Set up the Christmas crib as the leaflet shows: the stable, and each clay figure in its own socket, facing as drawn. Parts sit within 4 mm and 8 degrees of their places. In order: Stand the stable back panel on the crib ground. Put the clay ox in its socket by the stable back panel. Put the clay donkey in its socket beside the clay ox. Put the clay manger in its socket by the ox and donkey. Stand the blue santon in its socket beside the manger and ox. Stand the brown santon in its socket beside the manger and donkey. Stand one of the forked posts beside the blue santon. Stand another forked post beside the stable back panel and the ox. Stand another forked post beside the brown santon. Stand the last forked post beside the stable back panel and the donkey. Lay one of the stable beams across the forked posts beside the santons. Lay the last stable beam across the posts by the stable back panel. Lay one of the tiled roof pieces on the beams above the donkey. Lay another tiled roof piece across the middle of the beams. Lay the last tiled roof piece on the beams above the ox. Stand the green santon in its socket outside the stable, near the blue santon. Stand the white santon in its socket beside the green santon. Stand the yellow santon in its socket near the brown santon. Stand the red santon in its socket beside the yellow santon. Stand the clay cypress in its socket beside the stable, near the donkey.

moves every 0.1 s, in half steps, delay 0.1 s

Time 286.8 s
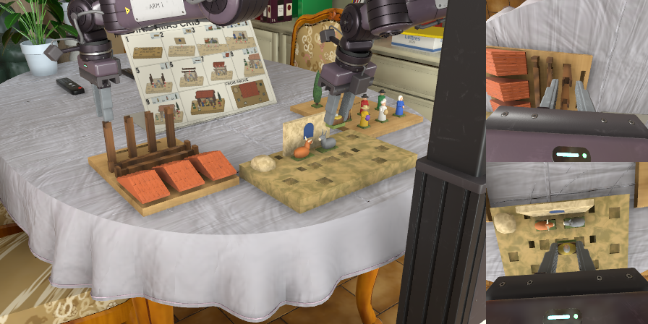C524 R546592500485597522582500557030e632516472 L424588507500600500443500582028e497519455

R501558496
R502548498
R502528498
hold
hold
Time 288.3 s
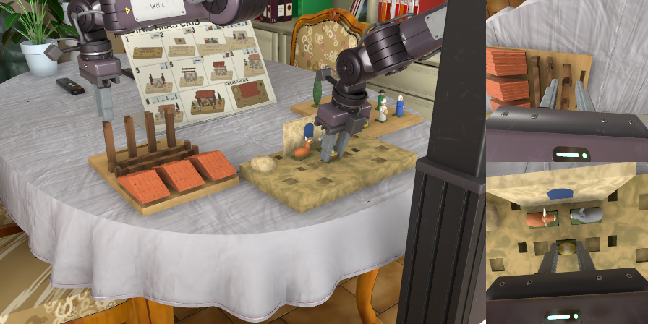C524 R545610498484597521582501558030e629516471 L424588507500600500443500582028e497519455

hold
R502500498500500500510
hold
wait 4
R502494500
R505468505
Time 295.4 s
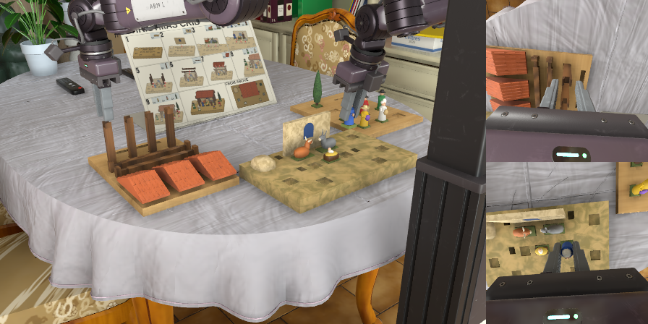C524 R554592509485596522582500557018e639514474 L424588507500600500443500582028e497519455

R427496428
R443518443
R464542463
R483554483
R497552493
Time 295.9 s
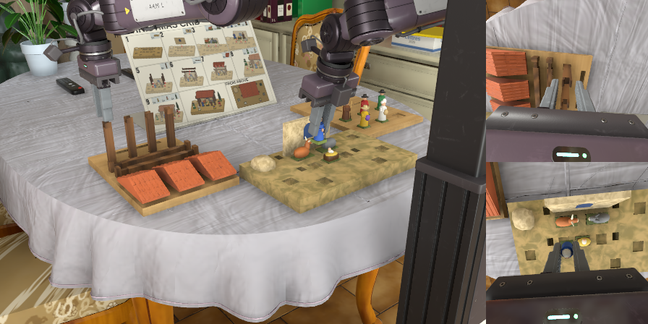C524 R536595492486596522582499557018e621517469 L424588507500600500443500582028e497519455

R502534498
hold
R502500498
hold
hold
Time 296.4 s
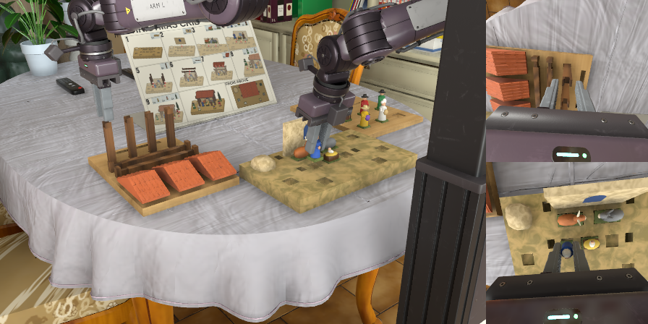C524 R535603492485597522582500557018e620517469 L424588507500600500443500582028e497519455

R504506501
R504514501
R502514500
R502512500
R502512500
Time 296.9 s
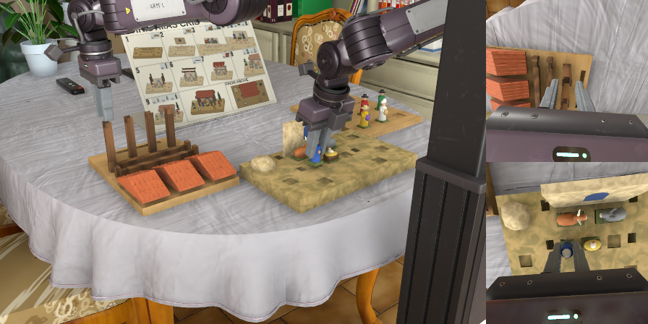C524 R535605492485597522582500557018e620517469 L424588507500600500443500582028e497519455

R502510500
R502506500500500500500
hold
hold
R504500499500500500510
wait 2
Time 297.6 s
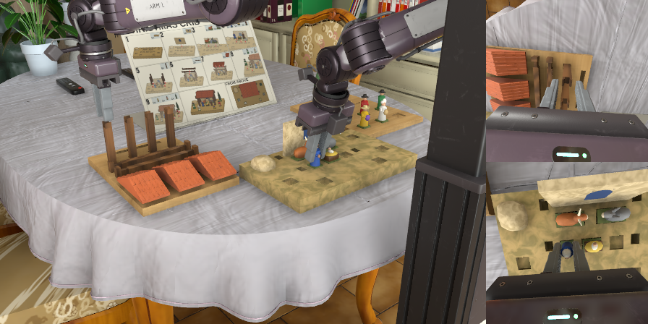C524 R535608492486597522582500557018e619517469 L424588507500600500443500582028e497519455

hold
hold
hold
R500496500
R500474500
R502444500
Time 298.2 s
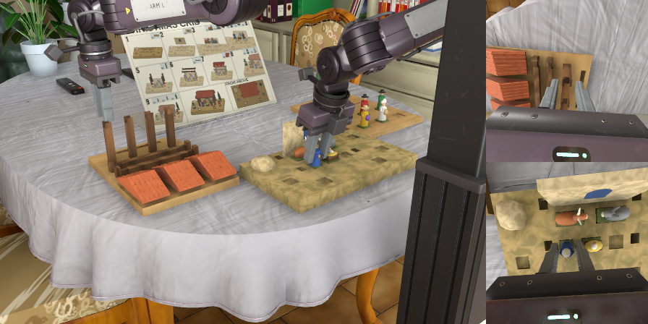C524 R536607492486597522582499557028e619517469 L424588507500600500443500582028e497519455

R508424512
R513416529500500500507
R525438555
R534470581e524510535
R540490594e530510540
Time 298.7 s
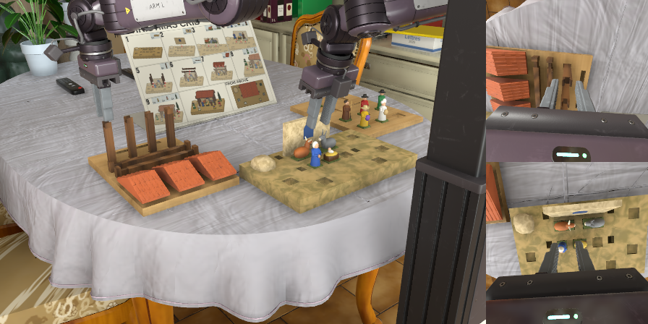C524 R538589498485597521582500557028e623517470 L424588507500600500443500582028e497519455

R542500599
R542504599
R540504596
R540502594
R540502596
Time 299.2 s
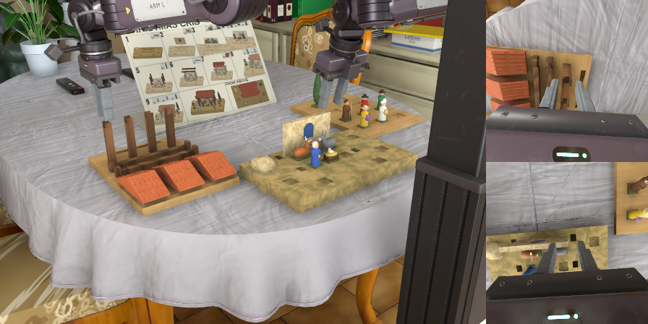C524 R548589525486597521582500557035e631518477 L424588507500600500443500582028e497519455

R540504596
R540504596
R540504594
R540504594
R541508592
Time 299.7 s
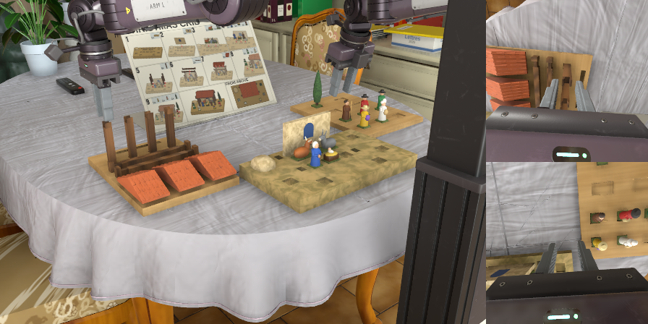C524 R559590552486597521582500557035e625519475 L424588507500600500443500582028e497519455

R539516588
R526528561502498502500
R513540529
R505530507
R502510500
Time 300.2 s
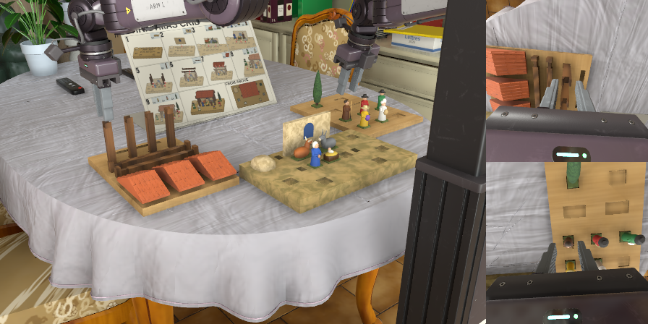C524 R567597571485597521582500558035e613522480 L424588507500600500443500582028e497519455

hold
hold
R502520498
R502540498498502500500
R502546498
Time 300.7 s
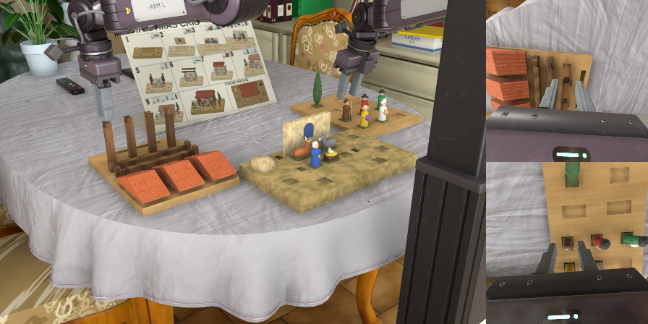C524 R567600572485596522582500558035e612522481 L424588507500600500443500582028e497519455

R502540500
R502530498
R502520498
hold
R502502498
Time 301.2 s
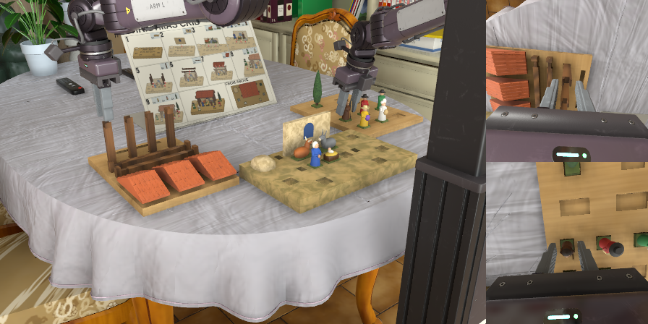C524 R567611572485597521582500557035e611523484 L424588507500600500443500582028e497519455

R500500500502500500465
hold
R502498498
hold
hold
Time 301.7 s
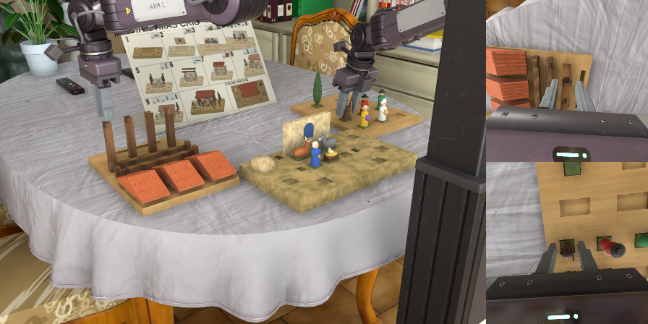C524 R567611572485596522582500557031e611523484 L424588507500600500443500582028e497519455

hold
R500496498
R499476492
R498456479
R493458446
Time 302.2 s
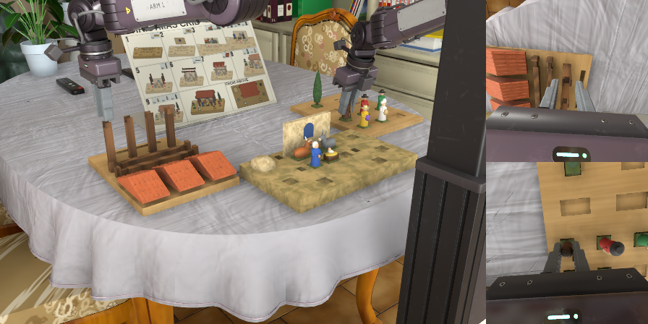C524 R567609571485596522582500557019e611523482 L424588507500600500443500582028e497519455

R486470416
R483476400
R482480395
R481482397e536474458
R481482399e533474465
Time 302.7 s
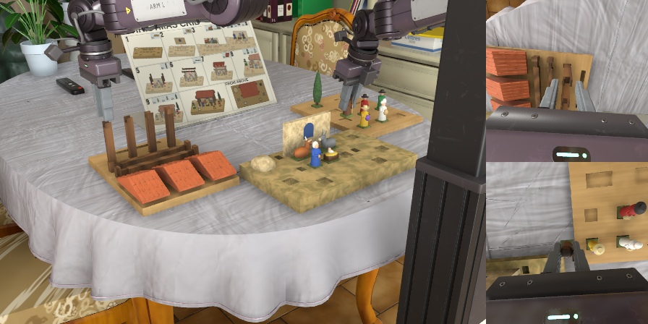C524 R563600549485596522582500557019e621517469 L424588507500600500443500582028e497519455

R481480399e531476471
R481482397e527476472
R482482395e519476473
R483484400
R487502412
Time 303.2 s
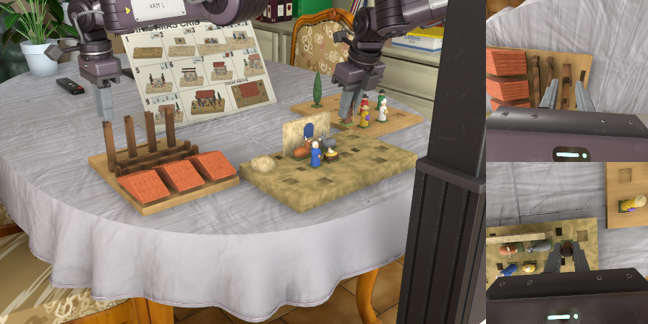C524 R557595520485596522582500557019e630509459 L424588507500600500443500582028e497519455

R490524431
R493540460
R498544486
R502528498
hold
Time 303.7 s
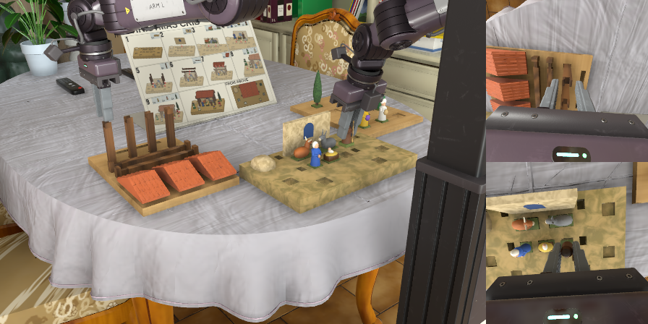C524 R554602505485596522582500557019e629507456 L424588507500600500443500582028e497519455

hold
hold
R502506498
R502514498
R502516500
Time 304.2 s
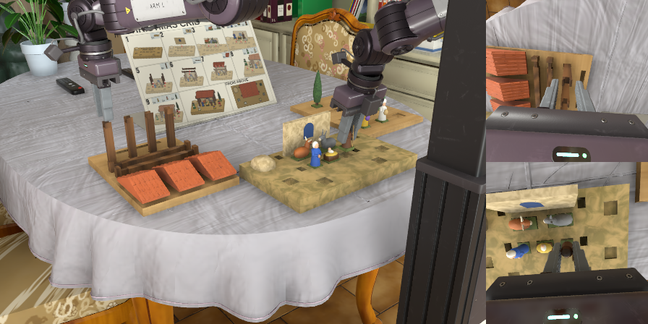C524 R554603505485597522582500557019e629507456 L424588507500600500443500582028e497519455

R502512500e500512514
R502510500500500500500e504514521
R502510498e505512519
R502506498e502506513
R502502500500500500500
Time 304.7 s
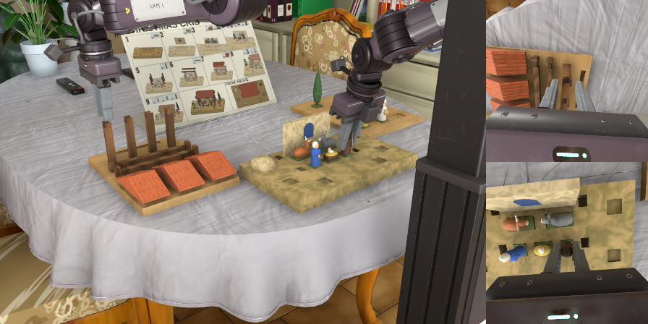C524 R554607505485597521582500557019e630510459 L424588507500600500443500582028e497519455

R502500500
hold
R502500500500500500510 L502500500
L504518501
L504538501500500502500
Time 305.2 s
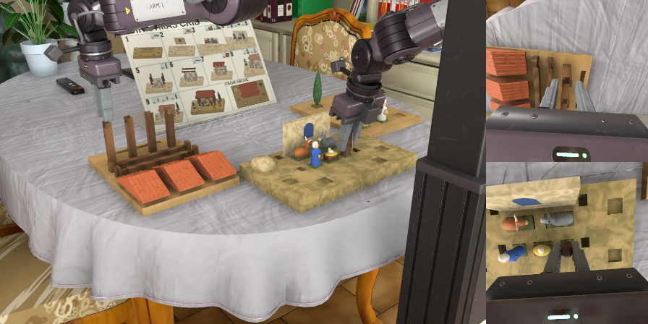C524 R554607505486597521582500557019e630510460 L424588507500600500443500582028e497519455

L504544501
L502540500
L502530498
L504518499
L504508499
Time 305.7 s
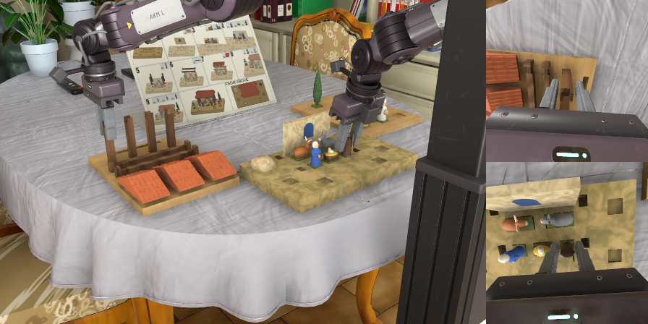C524 R554607505486597521582500557029e630510460 L424599507500600500443500582028e495518458

hold
hold
L502498498500500500472
hold
hold
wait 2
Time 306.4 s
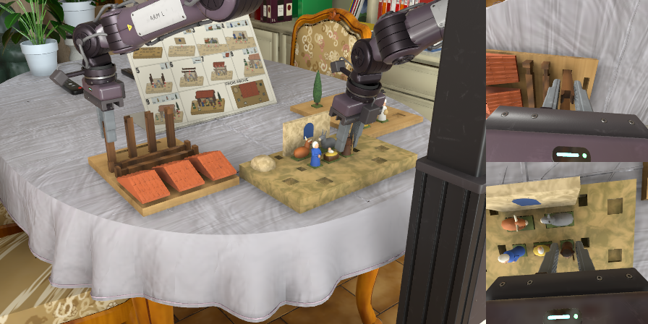C524 R554607505486597521582500557029e630510460 L424600507500600500443500582018e495518458

hold
R502494498
R502470498
R504444503
R510424514
R518418527500500500506
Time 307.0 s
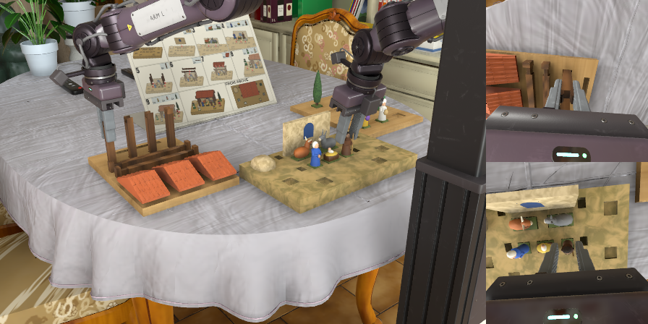C524 R554601505486597522582500557029e631509459 L424600507500600500443500582017e495518458

R529444554
R539476578 L502492500
R545496593 L502472502
R547504593 L504450501
R547506591 L509438497
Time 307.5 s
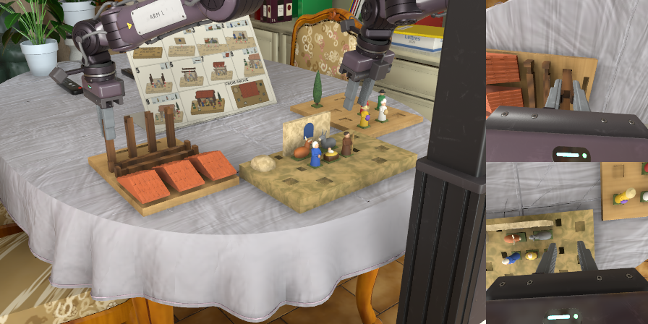C524 R562589522486597521582500557035e637508462 L424598507500600500442500582017e496518457

R545506589e468510494 L515436495
R545504591 L536442492
R545506589 L557454488
R547506590e455528525 L580474484
R547506590e457532539 L597490480
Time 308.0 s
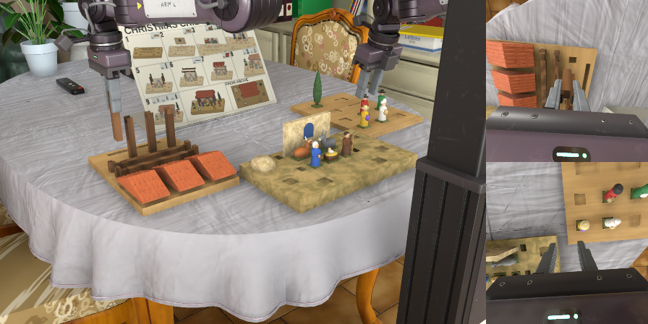C524 R574591547486597521582500557035e628512462 L431582505499600500443499582017e502522450

R547506590e461534550 L605496480
R545506591e459534560 L605498480
R545504591e456532567 L603498479
R543504589e459530574 L601498479
R543506589e470524580 L599500479
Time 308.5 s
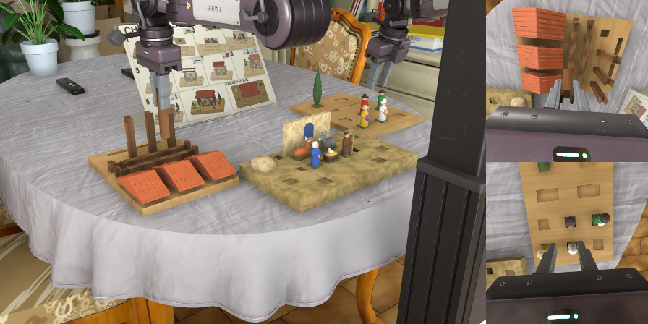C524 R587593573485597521582500557035e616521476 L459580500499600500443500582017e518525433

R540508584e482518580 L601500479
R528518558500500500500e498510560 L601498479
R518528527 L601498477
R509520508 L601498477e504482440
L601498477
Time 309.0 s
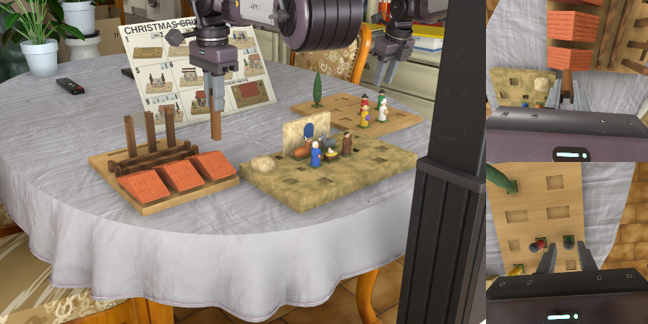C524 R595598591485597521582501557035e612525493 L487580495499600500443500582017e525522415

L599498479
L599498481
L599498481
L597502480
L580518482
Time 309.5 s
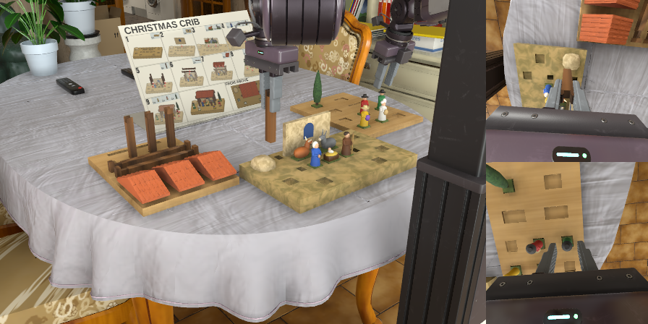C524 R596598592485597521582500557035e613525494 L515580490499600500443500582017e515517402

L559536486
L534546492
L513544496
L502526498
L500508498
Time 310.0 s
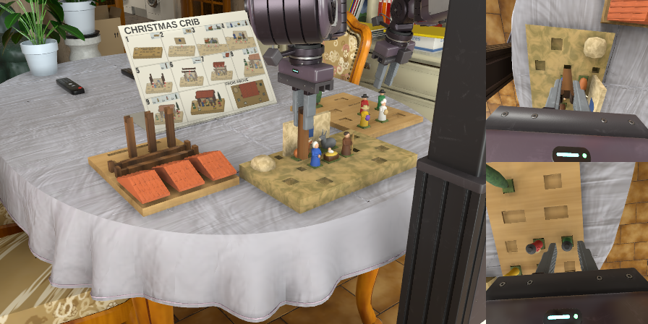C524 R596598592485597521582500557035e613525494 L529589487500600500442500582017e515517402

hold
hold
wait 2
R498498498
hold
hold
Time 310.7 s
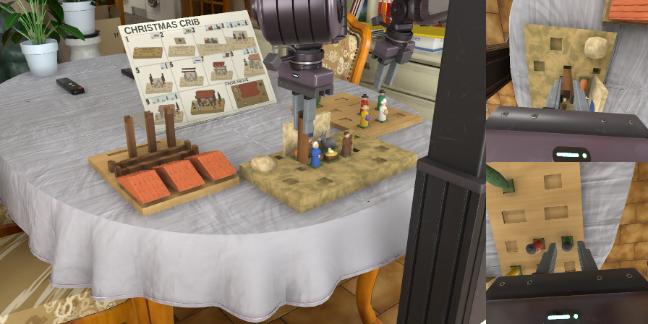C524 R595598592485597521582500557035e613525494 L529590487500600500443500582017e516517402

hold
L498508498
L498516498
L500518498
L500516498
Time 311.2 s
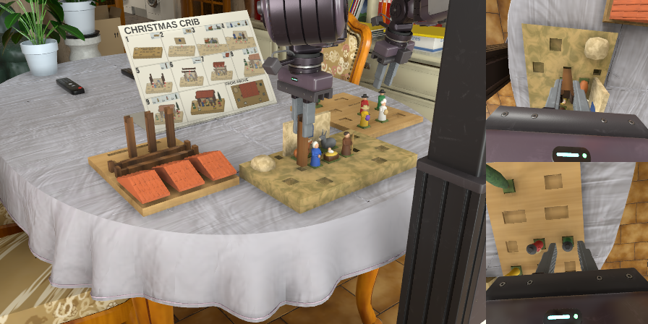C524 R595598592485597521582500557035e613525494 L528593487500600500443500582017e518517402

L500516498
L501516496
L499520496
L501528496
L501528496
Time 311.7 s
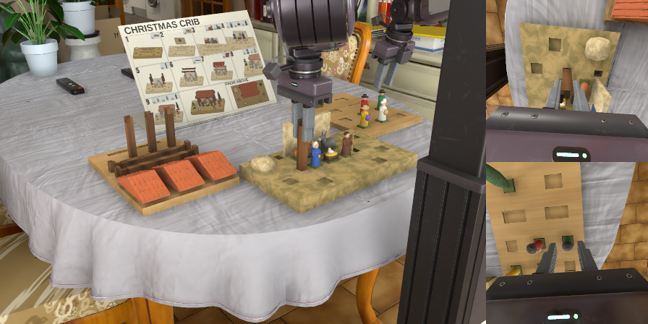C524 R595598591485597521582500557035e613525494 L528595487500600500443500582018e521517403

hold
hold
hold
hold
hold
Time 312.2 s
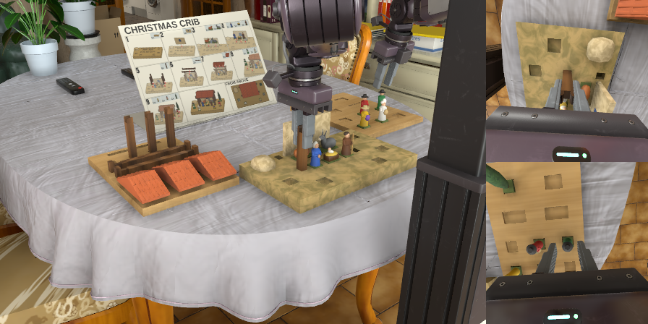C524 R595598592485597521582500557035e613525494 L528598487500600500443500582017e523518403

hold
L498500500
hold
L498498498
hold
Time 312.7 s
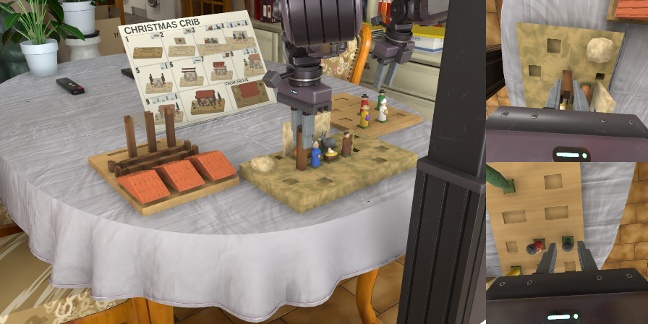C524 R595598592485597521582500557035e613525494 L528598487500600500443500582017e523518403

hold
L500500498500500500511
hold
hold
hold
hold
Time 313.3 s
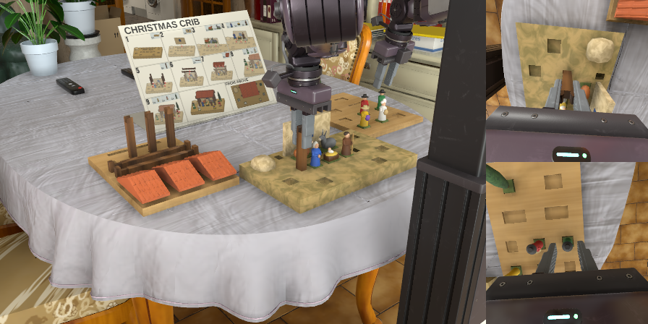C524 R595598592485597521582500557035e613525494 L528598487500600500443500582024e523518403

hold
L500484498
L500454498
L492430501
L477416504
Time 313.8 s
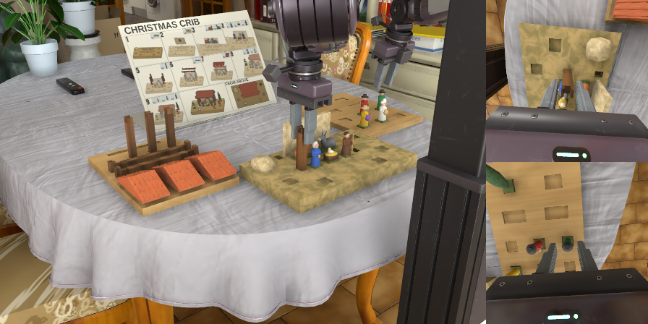C524 R595598592485597521582500557035e613525494 L528593487500600500443500582028e520517402

R498498498 L454428510
L426458519
L408484527
L404498528
L402506525
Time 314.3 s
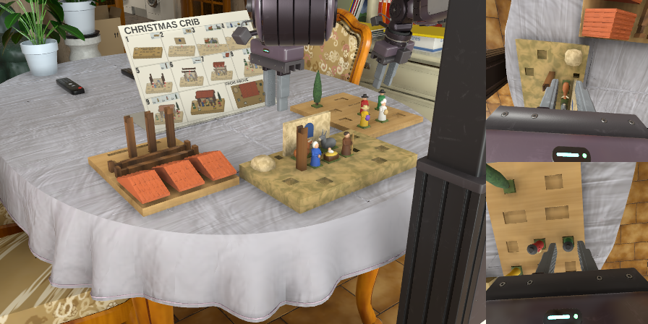C524 R595598592485597521582500557035e613525494 L512579492500600500443500582028e517518404

L400506525
L400504527
L400504527
L402504527
L402504525
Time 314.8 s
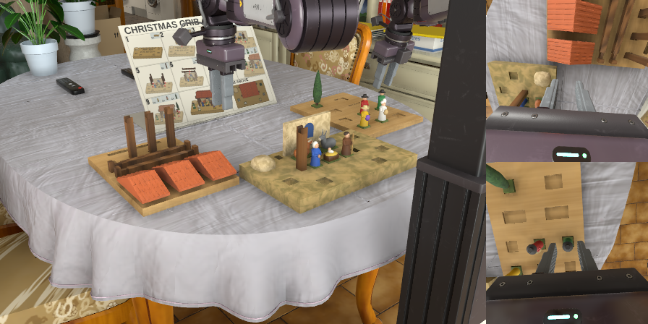C524 R595598592485597521582500557035e613525494 L485580499500600499443501582028e523523420

L402502525
L402502527
L402504527
L402504527
L402502525
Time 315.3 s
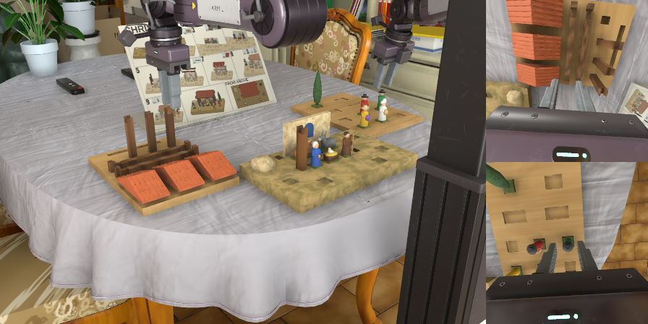C524 R595598592485597521582500557035e613525493 L457582507500600499443501582028e515525439

L402502525
L421512521
L453526512
L481526503
L498512500
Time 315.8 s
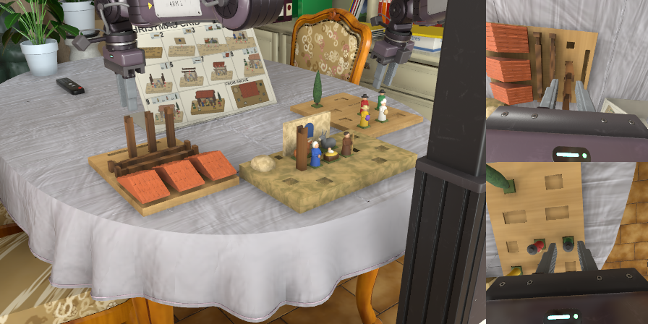C524 R595598592485597521582500557035e613525493 L435586514501600499443501582028e502521454

hold
hold
hold
L500520498
L498540498
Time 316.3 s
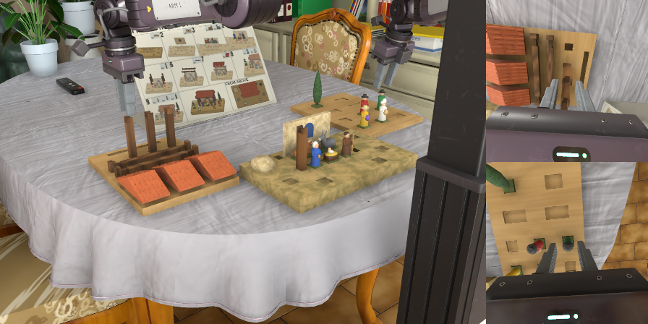C524 R595598591485597521582500557035e613525493 L434588514500600500443500582028e501521455

L498546498
L500540498
L502530498
L502520498
L500508498
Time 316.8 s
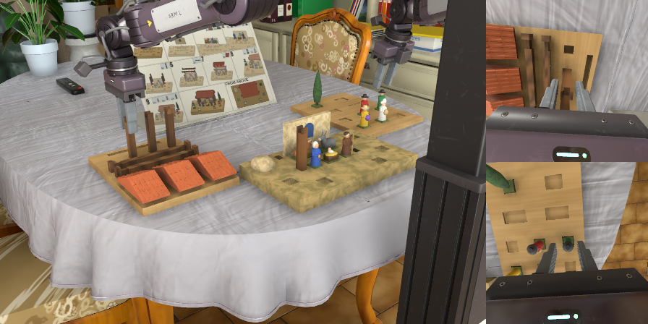C524 R595598592485597521582500557035e613525493 L434599514500600499443501582028e501519458

hold
hold
L502498498500500500472
hold
hold
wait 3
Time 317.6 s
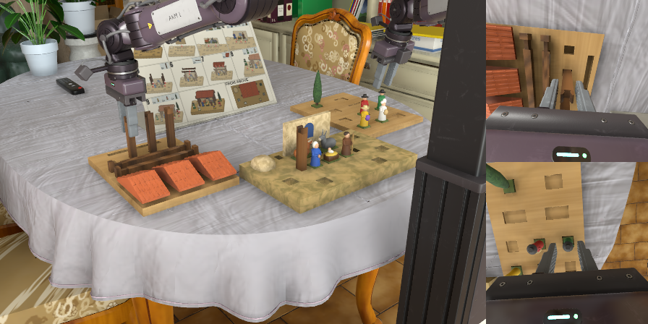C524 R595598591485597521582500557035e613525493 L434600514500600500442500582028e500519458

hold
hold
L500494498
L500472498
L505448497
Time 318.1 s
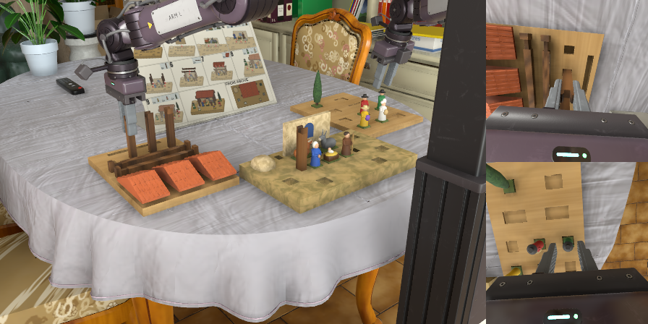C524 R595598592485597521582500557035e613525493 L434599514500600500442500582017e500519458

L519438495
L536442492
L565456489
L592472486
L605486482
